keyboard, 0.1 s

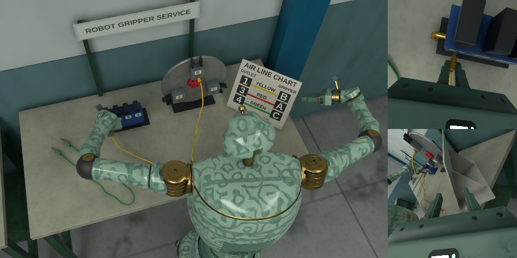R 559 1468 1088, -90 36 23, 40 50 76, 50. L -344 1585 961, -9 94 33, 96 -1 29, 14. Base. Camera 1647, 2 85 52, 100 -3 0

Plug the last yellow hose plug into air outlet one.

L> a1 w4 x14
